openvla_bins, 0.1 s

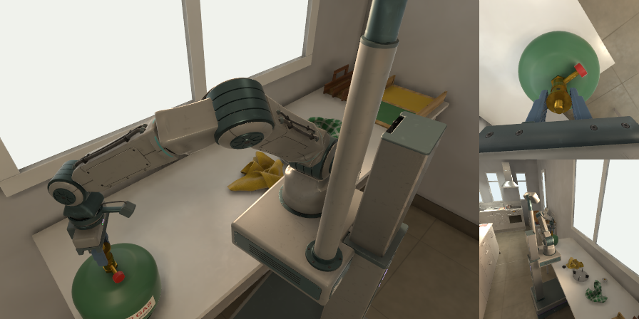R -319 220 760, 0 78 62, 16 61 -77, 35. Base. Camera 1650, -1 -78 -62

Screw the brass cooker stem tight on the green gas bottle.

128 128 128 128 128 128 51 128 128 128
